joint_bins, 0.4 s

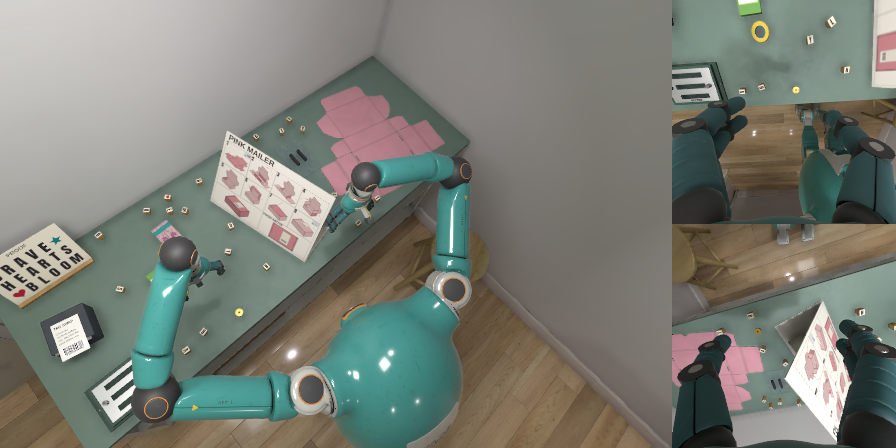R joints 125 67 -63 111 117 -104 -8, 407 -137 1091, 0 0 -100, 6 100 0, 121, tips 0 -70 146, 12 68 147, -12 68 147. L joints 117 88 -60 101 -68 112 -42, 447 319 1109, 0 0 -100, 4 -100 0, 89, tips 0 56 146, 12 -50 147, -12 -50 147. Torso joints 411. Base. Camera 98 281 2133, 27 -32 -91, -56 -82 12

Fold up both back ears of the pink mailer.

116 185 118 153 134 149 188 183 128 133 128 128 119 128 128 119 128 157 104 103 129 136 118 158 118 128 120 126 128 140 115 128 140 115 126 128 128 128
